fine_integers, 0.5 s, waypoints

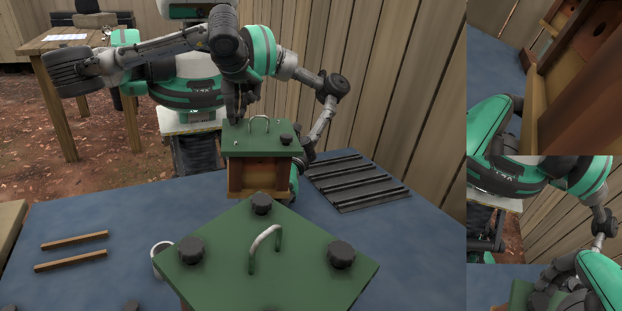R 411 21 255, 1 2 -100, -81 58 0, 32, tips 15 23 124, 24 70 125, 6 70 125, -10 40 66, -22 39 60. L 475 64 57, 1 -95 -30, -100 -1 0, 78, tips 15 2 125, 24 -91 126, 6 -91 126, -10 -43 56, -22 -42 51. Base. Camera 994 -168 513, -82 26 -51, 30 95 0
41072,2135,25540,-14272,27835,171,3198,1468,2327,12431,2413,7024,12519,636,7027,12516,-1014,4022,6596,-2160,3866,5960,47492,6393,5727,14378,-14268,10578,7803,1491,168,12455,2393,-9126,12561,573,-9143,12571,-989,-4277,5558,-2173,-4195,5067,0,0,0

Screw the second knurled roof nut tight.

40890,2108,25561,-19133,24940,145,3240,1395,2307,12433,2412,7102,12567,663,7080,12494,-1018,4028,6601,-2115,3915,5923,47492,6370,5727,14378,-14265,10583,6351,1598,-3425,12272,2273,-7178,12526,599,-7301,12323,-1007,-4261,5571,-2116,-4151,5102,2,4,3
